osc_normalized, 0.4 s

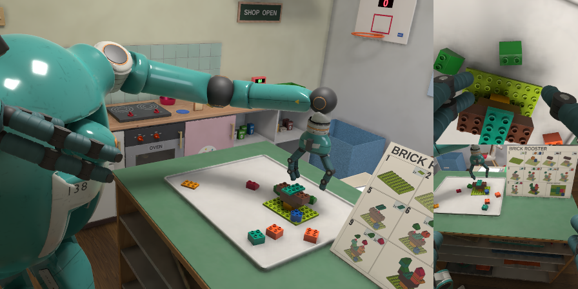R 338 -285 413, 48 75 -46, 85 -53 2, 126, tips 0 -75 146, 12 74 147, -12 74 147. L 576 418 87, -2 0 -100, 93 -37 -2, 69, tips 0 46 145, 12 -40 147, -12 -40 147. Base. Camera 614 -641 591, -27 89 -38, 95 31 6

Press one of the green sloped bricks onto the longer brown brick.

[0.000, 0.000, 0.000, 0.000, 0.000, 0.000, -1.00, 0.000, 0.000, 0.000, 0.000, 0.000, 0.000, 0.000, 0.000, 0.000, 0.051, 0.079, -0.106, 0.009, 0.004, 0.114, -0.02, 0.000, -0.023, 0.001, 0.000, 0.006, 0.000, 0.000, 0.007, 0.000, 0.000, 0.000, 0.000]
